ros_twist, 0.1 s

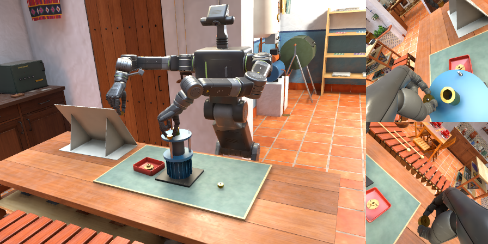R 533 -309 1115, 0 0 -100, 99 15 0, 10, tips 15 27 124, 16 61 125, 7 45 62, -10 43 56, -22 42 50. L 612 -1 1068, 0 0 -100, -37 93 0, 6, tips 21 -32 124, 16 -61 125, 7 -45 63, -10 -42 56, -22 -41 51. Base. Camera 1573 612 1519, -82 -47 -33, -47 88 -7

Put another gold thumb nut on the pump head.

right_twist: {linear: {x: 0.000, y: 0.000, z: 0.000}, angular: {x: 0.00, y: 0.00, z: 0.00}}
right_gripper: {position: 0.000}
right_thumb: {thumb_x: 0.000, thumb_y: 0.000, thumb_z: 0.000}
right_index: {index_x: 0.000, index_y: 0.000, index_z: 0.000}
right_middle: {middle_x: 0.000, middle_y: 0.000, middle_z: 0.000}
right_ring: {ring_x: 0.000, ring_y: 0.000, ring_z: 0.000}
right_little: {little_x: 0.000, little_y: 0.000, little_z: 0.000}
left_twist: {linear: {x: -0.005, y: 0.000, z: 0.002}, angular: {x: 0.02, y: 0.03, z: -0.54}}
left_gripper: {position: 0.000}
left_thumb: {thumb_x: 0.000, thumb_y: 0.000, thumb_z: 0.000}
left_index: {index_x: 0.000, index_y: 0.000, index_z: 0.000}
left_middle: {middle_x: 0.000, middle_y: 0.000, middle_z: 0.000}
left_ring: {ring_x: 0.000, ring_y: 0.000, ring_z: 0.000}
left_little: {little_x: 0.000, little_y: 0.000, little_z: 0.000}
cmd_vel: {linear: {x: 0.000, y: 0.000}, angular: {z: 0.00}}
